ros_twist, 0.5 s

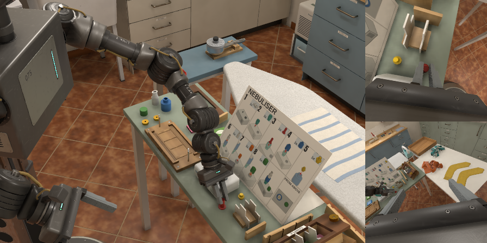R 449 -424 471, 82 15 -56, 16 -99 -2, 110. L 653 59 43, 35 -37 -86, -73 -68 0, 14. Camera 705 -917 1213, -14 75 -65, 98 18 -1

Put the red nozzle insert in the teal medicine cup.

right_twist: {linear: {x: 0.000, y: 0.000, z: 0.000}, angular: {x: 0.00, y: 0.00, z: 0.00}}
right_gripper: {position: 0.110}
left_twist: {linear: {x: 0.000, y: 0.002, z: 0.071}, angular: {x: 0.00, y: 0.00, z: 0.11}}
left_gripper: {position: 0.011}
